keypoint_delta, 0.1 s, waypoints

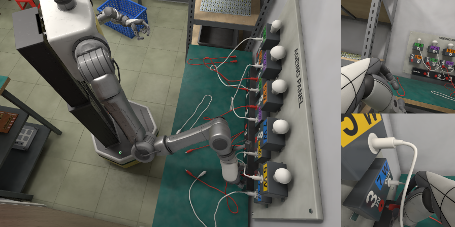R 280 867 152, 67 75 5, -22 26 -94, 0, tips 18 40 122, 19 63 124, 7 48 68, -11 47 60. L -173 929 981, 48 52 -71, -86 42 -27, 11, tips 17 -32 122, 18 -70 124, 7 -47 80, -11 -44 71. Base. Camera 1868, -2 90 45, 100 2 0

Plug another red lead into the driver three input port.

R499500500500500500500500500t500505498i501494498m500500500r500499501 L500500500497502499504498501t500501500i500500499m500500499r500500500 B500500500
